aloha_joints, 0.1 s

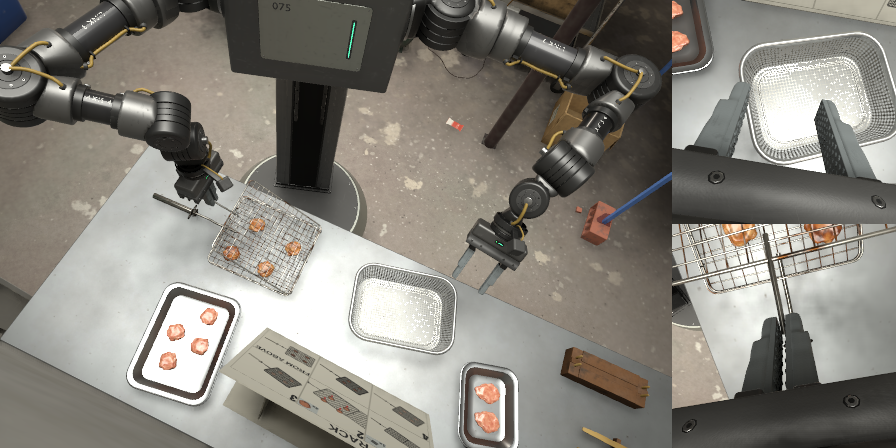R joints 94 35 -107 136 -69 -12 -65, 381 -191 145, 5 14 -99, 95 -31 0, 5. L joints 85 77 -93 120 -42 -13 -83, 532 387 217, 59 -31 -74, -46 -89 0, 52. Torso joints 782. Base. Camera 876 32 1137, -43 6 -90, -8 99 11
[1.484, 1.352, -1.623, 2.086, -0.728, -0.226, -1.441, 0.47, 1.645, 0.618, -1.871, 2.371, -1.212, -0.209, -1.128, 0.05, 0.782, 0.000, 0.000, 0.000]

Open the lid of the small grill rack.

[1.482, 1.352, -1.623, 2.086, -0.727, -0.226, -1.442, 0.47, 1.750, 0.589, -1.800, 2.395, -1.179, -0.110, -1.051, 0.06, 0.782, 0.000, 0.000, 0.000]
